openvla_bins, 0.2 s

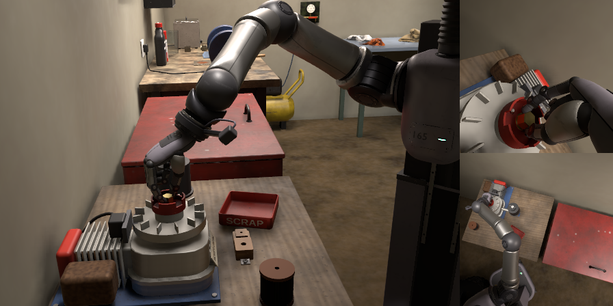R -108 74 784, 3 93 36, -97 11 -22, 0, tips 3 32 104, 23 48 104, 6 38 59, -8 35 51. Base. Camera 502, -3 -94 -35

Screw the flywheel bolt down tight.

128 128 128 128 128 128 0 130 126 129 128 129 129 128 128 128 128 128 128 128 128 128
